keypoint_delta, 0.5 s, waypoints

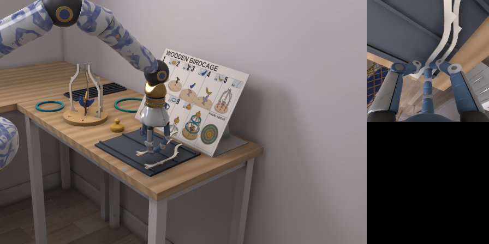R -59 625 1265, -1 100 1, 72 1 -70, 7, tips 0 -14 146, 9 6 145, -8 5 146. Base. Camera 1478, 2 38 92, 100 -6 0

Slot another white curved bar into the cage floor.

R452480535493498529528500500t500531477i472480474m530477471 B500500500
